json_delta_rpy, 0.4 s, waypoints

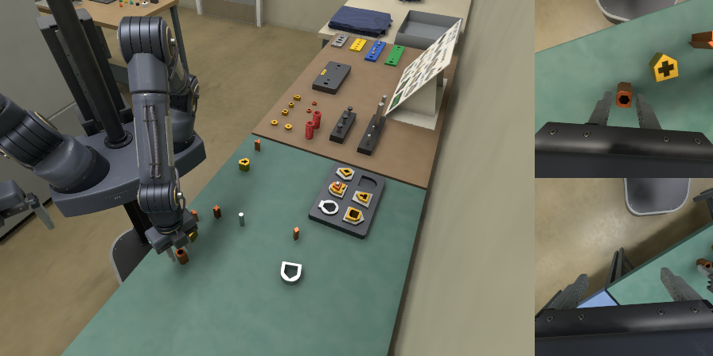R 352 -274 239, 0 0 -100, 0 100 0, 110. L 439 3 47, 0 0 -100, -14 99 0, 37. Base. Camera 950 -57 807, -58 38 -72, 55 83 -1

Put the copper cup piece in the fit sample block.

{"right": {"position": {"x": -0.1, "y": 0.1, "z": 0.1}, "rotation": {"roll": 0.0, "pitch": -0.1, "yaw": 0.0}}, "left": {"position": {"x": -0.8, "y": 0.2, "z": -0.1}, "rotation": {"roll": -0.1, "pitch": -0.1, "yaw": 0.0}, "grip": 0.01}, "base": {"forward": 0.1, "left": -0.1, "turn_left": 0.0}}
